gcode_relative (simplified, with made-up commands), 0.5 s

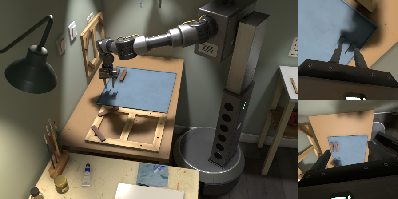R 571 31 452, 0 0 -100, -79 -61 0, 110. L 523 498 83, -1 0 -100, 70 71 0, 36. Base. Camera -615 1512 1163, 49 -61 -62, -78 -63 1

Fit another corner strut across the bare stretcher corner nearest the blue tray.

T2 G91 G1 X77.1 Y-113.9 Z-7.6 A-0.1 B-0.4 C-10.9 S35.7
